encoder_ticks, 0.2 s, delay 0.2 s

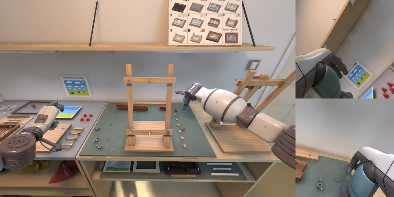R joints 95 37 -71 71 37 -62 65, 994 -292 925, 16 5 -99, 91 -40 13, 19, tips 24 30 133, 25 86 135, 9 54 93. L joints 122 84 -120 127 -24 -61 94, 707 474 1051, 72 37 -59, -65 7 -75, 50, tips 21 -23 153, 34 -93 155, 9 -93 154. Torso joints 458. Base. Head 0 30. Camera 218 0 1441, 87 0 -50, 0 -100 0
3126,2469,1246,2852,2465,1344,2788,19,24,30,133,25,86,135,9,54,93,3440,3008,678,3488,1773,1358,3120,50,21,-23,153,34,-93,155,9,-93,154,458,0,0,2048,2049,2390

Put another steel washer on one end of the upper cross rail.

3170,2336,1229,2596,2508,1307,2716,19,24,30,133,25,87,135,9,54,92,3440,3009,678,3489,1773,1359,3120,50,21,-23,153,34,-93,155,9,-94,154,459,0,0,2048,2048,2390
